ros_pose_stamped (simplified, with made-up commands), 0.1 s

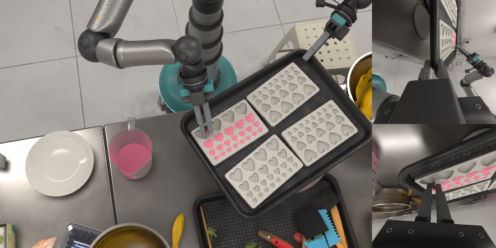R 459 -109 175, 62 12 -77, 7 98 21, 8. L 289 229 151, 53 -76 -37, 21 -30 93, 17. Camera 800 -256 1198, -33 9 -94, 19 98 2
right_pose: {position: {x: 0.4594, y: -0.1085, z: 0.1747}, orientation: {x: 0.065, y: 0.940, z: 0.088, w: 0.324}}
right_gripper: {position: 0.0082}
left_pose: {position: {x: 0.2891, y: 0.2289, z: 0.1507}, orientation: {x: 0.788, y: 0.250, z: 0.168, w: 0.537}}
left_gripper: {position: 0.0169}

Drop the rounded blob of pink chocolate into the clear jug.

right_pose: {position: {x: 0.4594, y: -0.1085, z: 0.1887}, orientation: {x: 0.065, y: 0.940, z: 0.088, w: 0.325}}
right_gripper: {position: 0.0066}
left_pose: {position: {x: 0.2889, y: 0.2290, z: 0.1486}, orientation: {x: 0.788, y: 0.251, z: 0.168, w: 0.537}}
left_gripper: {position: 0.0139}
